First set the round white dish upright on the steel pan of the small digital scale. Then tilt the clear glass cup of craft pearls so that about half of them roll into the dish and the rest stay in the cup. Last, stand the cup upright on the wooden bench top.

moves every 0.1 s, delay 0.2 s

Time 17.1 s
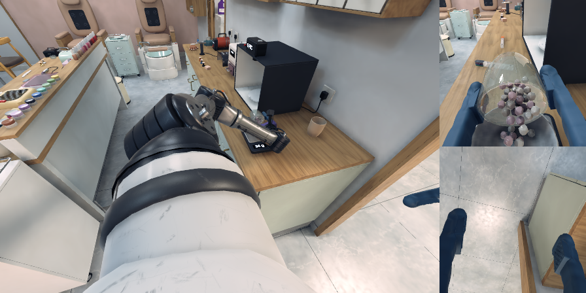C545 R576561265500600500472500596100e598523190 L545622424478512597593473525062e490572368

L500500500501500497500
hold
hold
hold
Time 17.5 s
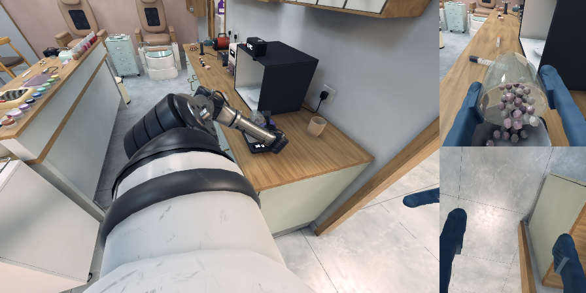C545 R576561265500600500472500596100e598523190 L545622424480512597590462523062e489572368

hold
hold
hold
hold
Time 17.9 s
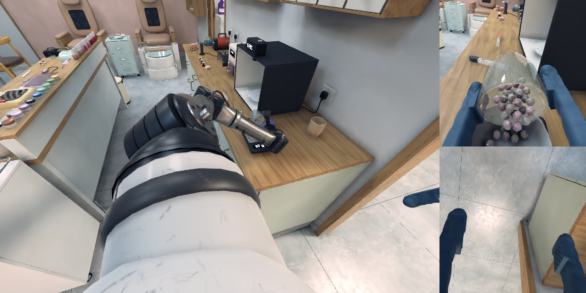C545 R576561265500600500472500596100e598523190 L545622424480512597590462523062e489572368

hold
hold
L500499500498500507500
L500498500497500513500
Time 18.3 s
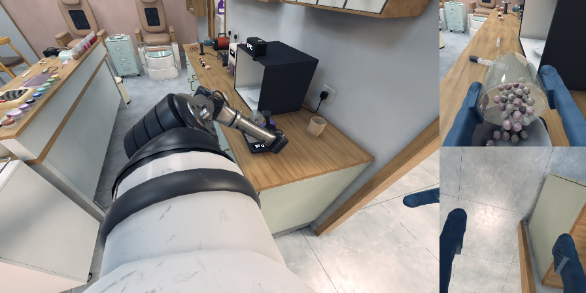C545 R576561265500600500472500596100e598523190 L545622424480512597590462523062e489572368

L499499500496499515500
L499500500496498515500
L500500500496499515500e508498500
L500500499496499515500
